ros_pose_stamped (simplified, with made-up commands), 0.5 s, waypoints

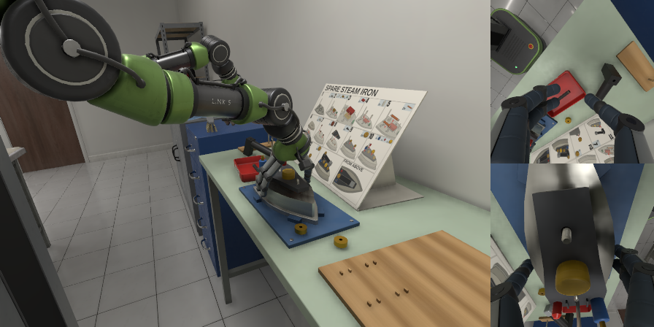R 532 -8 52, 0 30 -95, -100 1 1, 116, tips 0 -66 145, 12 66 147, -12 67 147. L 513 318 175, 0 0 -100, 78 62 0, 36, tips 0 27 145, 12 -26 146, -12 -26 147. Base. Camera 235 -558 344, 31 89 -35, 93 -35 -8
right_pose: {position: {x: 0.5324, y: -0.0078, z: 0.0517}, orientation: {x: -0.694, y: 0.704, z: 0.109, w: 0.104}}
right_gripper: {position: 0.1157}
right_thumb: {thumb_x: 0.0000, thumb_y: -0.0660, thumb_z: 0.1454}
right_index: {index_x: 0.0115, index_y: 0.0663, index_z: 0.1470}
right_middle: {middle_x: -0.0115, middle_y: 0.0674, middle_z: 0.1466}
left_pose: {position: {x: 0.5130, y: 0.3176, z: 0.1749}, orientation: {x: 0.436, y: 0.900, z: 0.000, w: 0.002}}
left_gripper: {position: 0.0359}
left_thumb: {thumb_x: 0.0000, thumb_y: 0.0270, thumb_z: 0.1453}
left_index: {index_x: 0.0115, index_y: -0.0259, index_z: 0.1465}
left_middle: {middle_x: -0.0115, middle_y: -0.0260, middle_z: 0.1465}
base: {forward: 0.0000, left: 0.0000, turn_left: 0.000}

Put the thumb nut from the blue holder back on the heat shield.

right_pose: {position: {x: 0.5315, y: -0.0075, z: 0.0514}, orientation: {x: -0.694, y: 0.704, z: 0.108, w: 0.109}}
right_gripper: {position: 0.1261}
right_thumb: {thumb_x: 0.0000, thumb_y: -0.0730, thumb_z: 0.1453}
right_index: {index_x: 0.0115, index_y: 0.0710, index_z: 0.1470}
right_middle: {middle_x: -0.0115, middle_y: 0.0714, middle_z: 0.1466}
left_pose: {position: {x: 0.5059, y: 0.2989, z: 0.1749}, orientation: {x: 0.435, y: 0.900, z: -0.004, w: 0.001}}
left_thumb: {thumb_x: 0.0000, thumb_y: 0.0271, thumb_z: 0.1452}
left_index: {index_x: 0.0115, index_y: -0.0250, index_z: 0.1461}
left_middle: {middle_x: -0.0115, middle_y: -0.0257, middle_z: 0.1463}
base: {forward: -0.0001, left: 0.0000, turn_left: 0.000}
